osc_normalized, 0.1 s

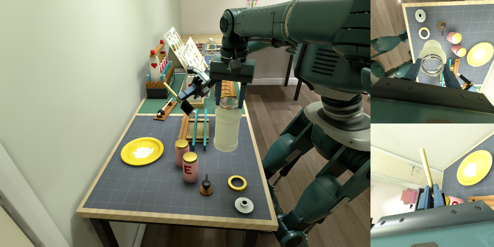R 506 -142 965, 83 52 -20, 17 -58 -80, 9. L 387 46 1026, 2 -1 -100, 86 -51 2, 54. Base. Camera 586 569 1316, -11 -83 -54, -99 16 -5

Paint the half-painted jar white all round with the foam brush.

[0.083, 0.004, -0.036, -0.101, -0.016, 0.038, 1.00, 0.000, 0.000, 0.000, 0.000, 0.000, 0.000, 0.20, 0.000, 0.000, 0.000]
